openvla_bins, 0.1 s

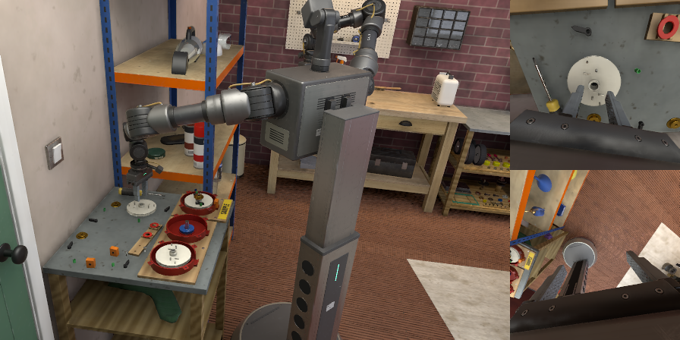R 244 -388 1973, -7 90 44, 77 -23 60, 110. L -469 106 1726, -7 90 43, -39 37 -84, 40. Base. Camera 949, 7 -90 -44

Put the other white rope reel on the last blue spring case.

128 128 128 128 128 128 255 128 128 128 128 127 127 93 128 128 128
